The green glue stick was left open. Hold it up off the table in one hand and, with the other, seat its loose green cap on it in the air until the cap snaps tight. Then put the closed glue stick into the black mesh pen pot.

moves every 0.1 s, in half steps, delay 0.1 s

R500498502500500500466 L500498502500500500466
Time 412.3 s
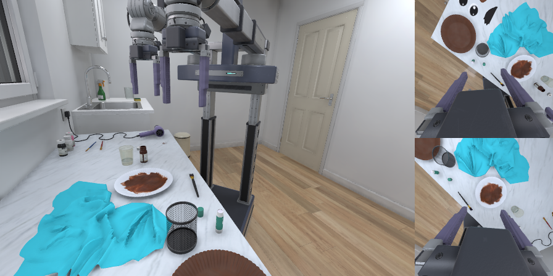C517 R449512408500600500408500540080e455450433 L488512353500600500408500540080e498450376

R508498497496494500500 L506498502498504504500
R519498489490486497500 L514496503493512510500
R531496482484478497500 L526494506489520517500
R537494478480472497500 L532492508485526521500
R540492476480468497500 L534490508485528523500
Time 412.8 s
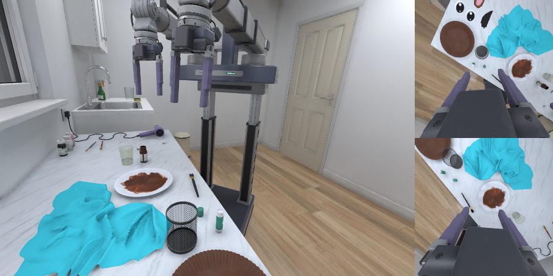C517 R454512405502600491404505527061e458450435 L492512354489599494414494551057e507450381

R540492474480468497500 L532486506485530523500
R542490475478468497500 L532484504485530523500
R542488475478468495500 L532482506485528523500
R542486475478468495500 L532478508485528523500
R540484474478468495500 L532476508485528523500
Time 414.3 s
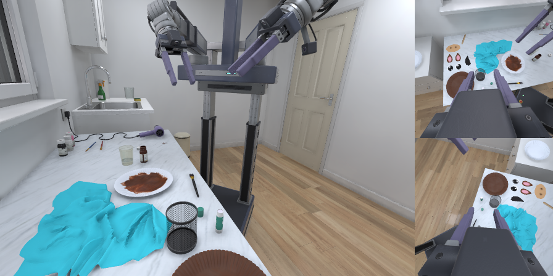C517 R486500384538581455420505440046e466450437 L516492358427568491482493598046e562450389

R535476478482472497500 L528462506487526521500
R527480484484478497500 L522468505489520515500
R515486491490486497500 L512480505493512510500
R506492496
L500494502
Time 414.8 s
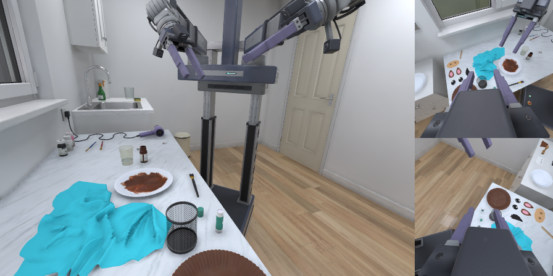C517 R492497380548575454431500428046e466450434 L521486359419558498497500600046e570450385

hold
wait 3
R498496504
hold
hold
R498498502
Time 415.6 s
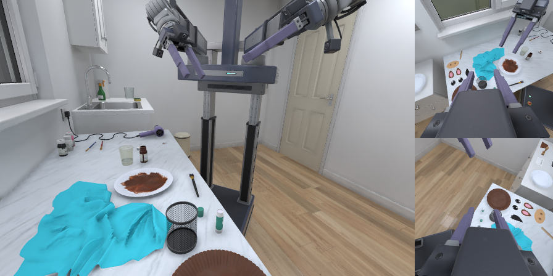C517 R492497381548575454431500428046e466450434 L521486359419558498497500600046e571450385

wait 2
R500498502 L498498502
R500502502 L498502502
R500508502e500510500 L500508502e500510498
R500516502e500518500 L500514502e500518498
R500522502e500524500 L500522502e500524498
R500530502e500532500 L498530502e500532498
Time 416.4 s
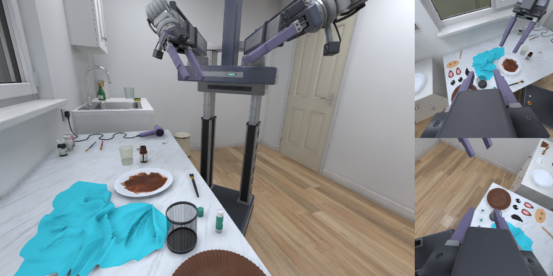C517 R492499381548575454431500428046e466453434 L521489359419558498497500600046e570453385

R498536502e500540500 L498536502e500540498
R498542500e500542498 L500542502e500542498
R498550500e502546496 L500548502e498546498
R500556502e504548496 L500556502e496548498
R500556502e504546496 L498554500e496546498
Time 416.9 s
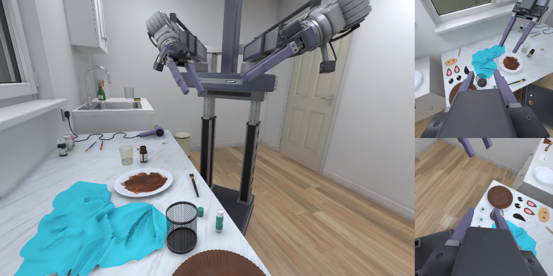C517 R492510381547575455431500428046e466464434 L521500359419559498497500600046e570464386

R500554502e502548498 L500552502e498548498
R500552502e500548498 L500550502e500548498
R500552502e500546500 L500552502e500546500
R498552502e500548500 L500550502e498548498
R498554502e500546498 L500552502e498546498
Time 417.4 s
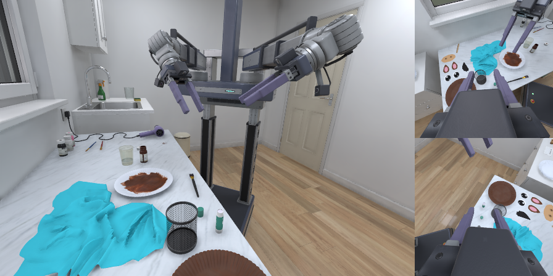C517 R492523381547576455431500428046e466476434 L521513359420560498497500600046e570476385

R498554502e500546498 L500552502e498546498
R500552502e502546498 L498552502e498546498
R500552502e500546500 L498550500e498546498
R500552502e502548498 L500552500e500548498
R500550502e500546500 L500548502e502546498
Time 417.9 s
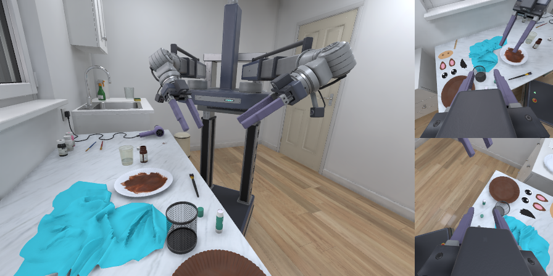C517 R492536381547576455431500428046e466489434 L521525359420560498497500600046e570489385

R500550500e500546500 L500548502e500546500
R498552500e500546498 L500550502e500546500
R498554502e500548498 L500552502e498548498
R500554502e502546500 L500552502e498546500
R500550502e500546500 L500548502e500546498
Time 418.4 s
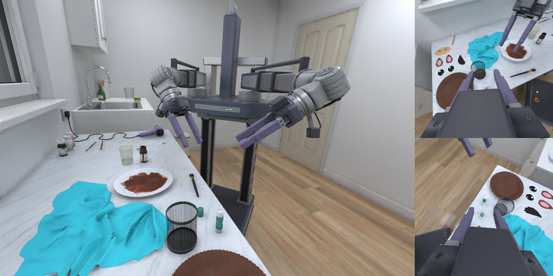C517 R492548381547576455431500428046e466501434 L521538359420560498497500600046e570501385

R500550502e500546500 L498548502e500546498
R498550502e500546500 L500550502e500546498
R498550502e500546498 L500550500e500546498
R500554500e502546498 L500552500e498546498
R500554500e502546498 L498550502e498546498
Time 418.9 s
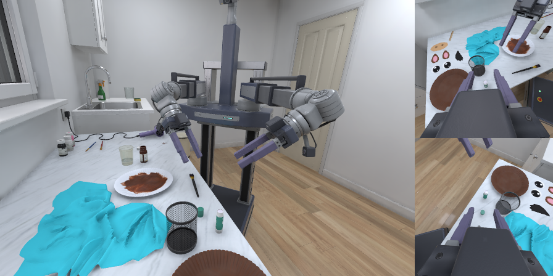C517 R492560381547576455431500428046e466514434 L521550359420560498497500600046e570514385

R500550502e500546500 L498548502e500546500
R500552502e500548500 L500550502e500548498
R500552502e500548500 L500552502e500548498
R500552500e500548498 L500550502e500548498
R498552502e500548500 L500550500e500548498
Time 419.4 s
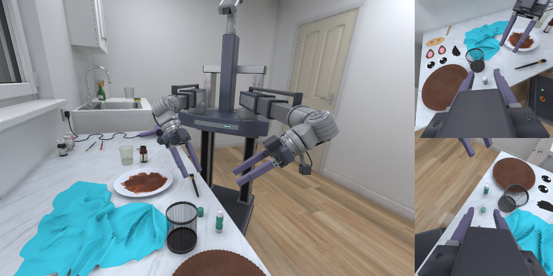C517 R492573381547576455431500428046e466526434 L521563359420560498497500600046e570526386

R498552502e500548500 L500550500e500548498
R500552502e500548500 L500552502e498548498
R500552502e500546498 L498550502e498546500
R500550502e500546500 L498548502e500546498
R498544500e498546502 L500542500e502546498
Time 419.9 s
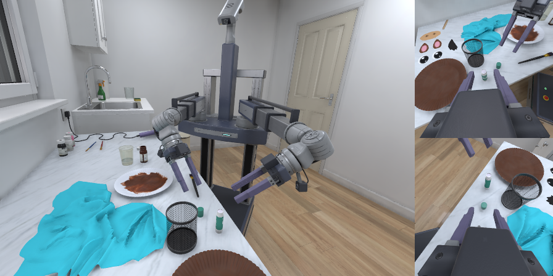C517 R492585381547576455431500428046e466539434 L521575359420560498497500600046e570539385

R498538500e496546504 L500536502e506546498
R500530502e498536502 L500528502e504536498
R500520502e500522502 L500518502e500522498
R500510502e500512500 L500510500e500512498
hold
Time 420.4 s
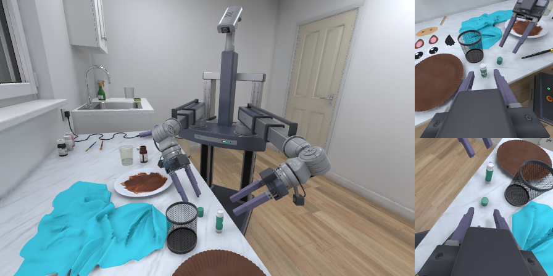C517 R492594381548575454431500428046e466547434 L521583359419558498497500600046e571547385

hold
hold
R506506492504500504500 L488516501501500490500
R513516485507500508500 L476534500499500478500
R517522479511500513500 L470546498500500472500
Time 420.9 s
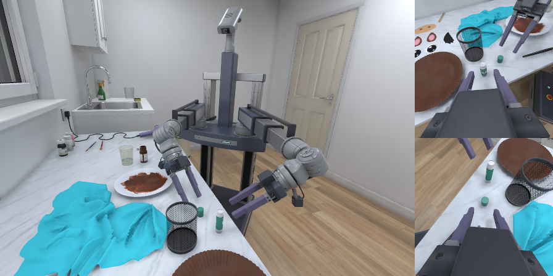C517 R493595380546577455431500428046e466547434 L520586359421562498497500600046e569547385

R519522479513500513500 L470548498500500468500
R519522479513500513500 L470548498500500468500
R517520481513500513500 L470542500500500468500
R513514487509500511500 L478532501502500474500
R511508491506500506500 L486518501501500482500
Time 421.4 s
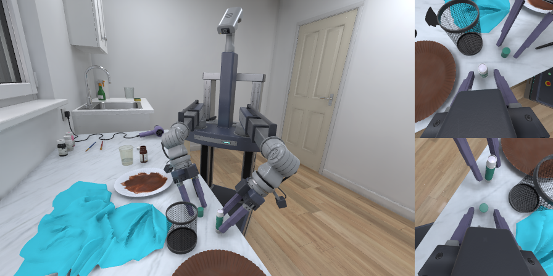C517 R498601374537586465431500428046e476547421 L512598358442582499498500600046e550547384

R504504496504500504500 L494508500
L496502502
R500498502
R500496502500500500460 L500498502500500500460
R500498502500500500460 L500498502500500500460
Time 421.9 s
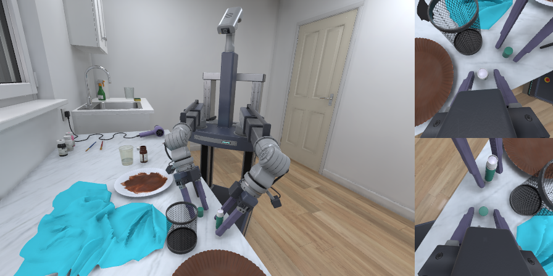C517 R498602374535588467431500428046e478547420 L511600358445584499498500600046e548547384

R500498500500500500460 L500498500500500500460
hold
R500496500498500500460
R500496502498500500466 L500496502498500500464
hold
L500498502500500500500
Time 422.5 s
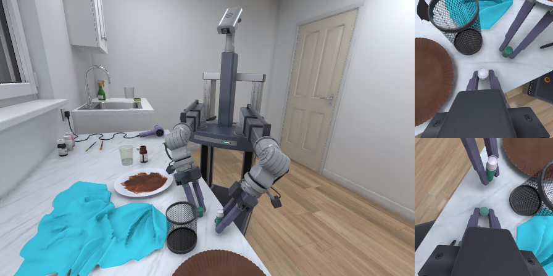C517 R498602374535587466431499428021e478547420 L511600358445584499498500600020e548547384

hold
hold
hold
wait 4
R500498500 L498496502
hold
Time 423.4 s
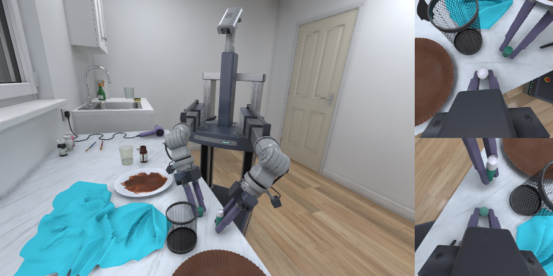C517 R498602374535587466431499428021e478547420 L511600358445584499498500600019e548547384

hold
L500498502
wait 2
R500496502 L500494502
R500486502e498490498 L500486502e502490500
R500474502e498476498 L500474502e502476500
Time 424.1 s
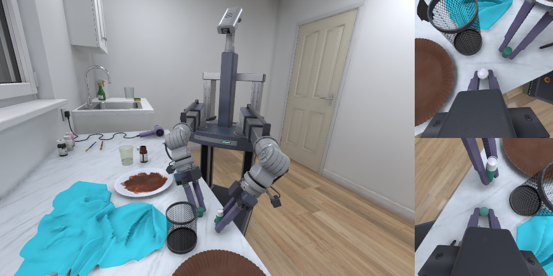C517 R499601374535587466431499428021e478546420 L511599358445584499498500600019e548546384

R498460500e498464498 L500460500e500464500
R498450500e496456500 L500448500e502456500
R500440502e494452504 L500438502e506452500
R500438502e494452506 L500438502e508452502
R500438502502500500500e496452504 L500438502e506452500
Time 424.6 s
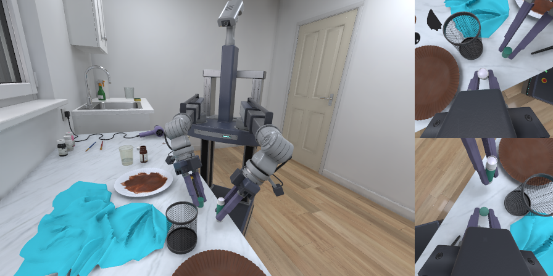C517 R498590374536587465431499428021e477535421 L511587358444583499498500600019e548535384

R500440500e496452502 L498440502e504452500
R500442500e498454500 L498442502e502454500
R500444502e500454500 L498444502e500454500
R500442502e500454502 L500442500e502454500
R500440502e500454504 L500440500e502454500
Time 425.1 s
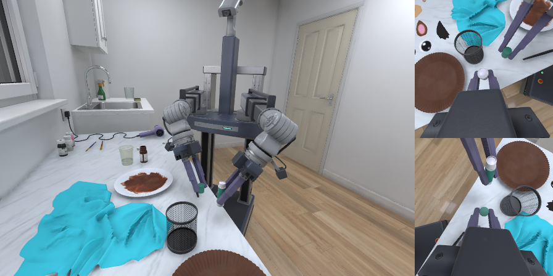C517 R499577374536586465431500428021e477523420 L511575358444583499498500600019e548523384

R498440502e498454502 L500440502e504454500
R498442502e500452502 L500442502e500452502
R500444502e500454500 L500444502e500454500
R500442500e500454500 L498442502e500454500
R500446500e502454500 L498446502e498454500
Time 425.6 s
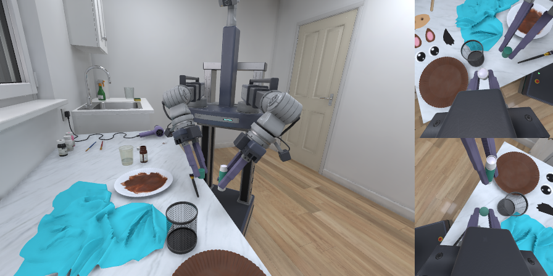C517 R499565374536586465431500428021e477510420 L511562358444583499498500600019e548510384

R500454502e504454496 L500454502e494454500
R500466502e504466496 L500466500e496466500
hold
hold
hold
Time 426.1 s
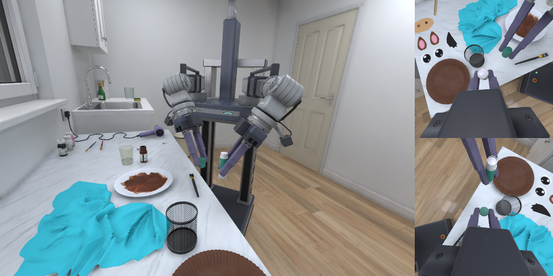C517 R498558373535587466431500428021e478503420 L511556358445584499498500600019e548503384

hold
hold
R498488498496494494500 L496504502496506494500
R498480494491488487500 L492512501493512486500
R497472488487482481500 L488520503491518479500
R499466482487480477500 L486522503491520477500
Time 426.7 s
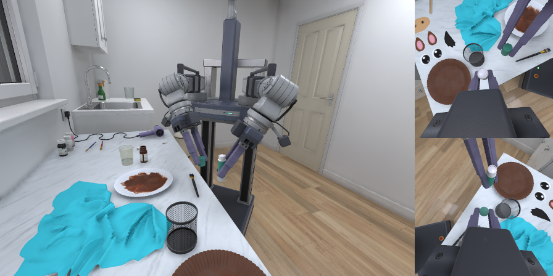C517 R498555372544583465436501423021e473503419 L510558358452588499505504600018e543503384

R500462476485476477500 L484522503492522475500
R500462474485474479500 L482520505494524476500
R500466470487474481500 L480514507497526478500
R502470466489474485500 L476510506501528480500
R504480468491476491500 L478506507505524486500
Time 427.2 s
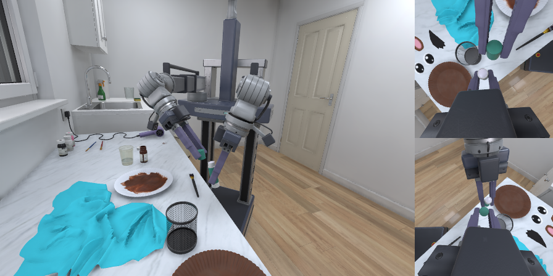C517 R498548366563571468453502412021e463503412 L506563359469595503525505597019e532503382

R503490476494480498500 L480500507506518492500
R505498488498488502500 L488496507504510500500
R504504496502496504500 L494494506502504502500
L498494504502500504500
R500500502
